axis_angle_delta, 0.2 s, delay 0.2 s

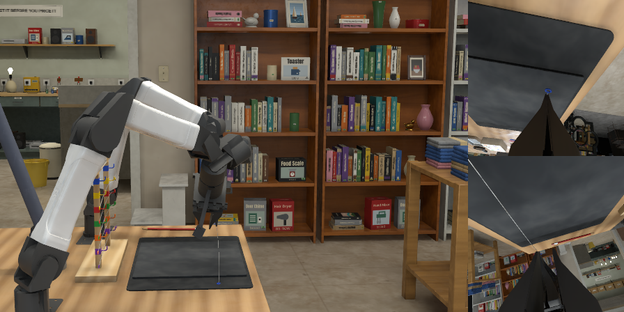R 374 54 912, -11 72 -68, -99 -5 11, 18. L 396 207 880, 2 -42 -91, 100 4 0, 0. Camera 431 -1500 1303, 1 99 -14, 100 -1 0

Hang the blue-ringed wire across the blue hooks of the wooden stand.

right position: 2.6 0.2 -0.9; rotation: 0.33 -0.94 -0.09 7.0
